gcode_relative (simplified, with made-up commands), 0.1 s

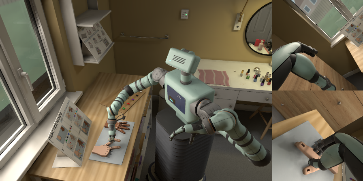R 506 -131 844, 0 0 -100, 59 81 -1, 14, tips 13 26 104, 18 52 105, 3 52 105. L 356 364 1250, 38 -18 -91, -82 38 -42, 81, tips 13 10 103, 18 -89 104, 3 -90 105. Base. Camera 783 802 1930, -37 -73 -58, -88 47 -3

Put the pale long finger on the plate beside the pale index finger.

T1 G91 G1 X5.7 Y15.8 Z-1.7 A0.2 B0.0 C0.7 S0.2
T2 G91 G1 X0.0 Y0.4 Z-0.1
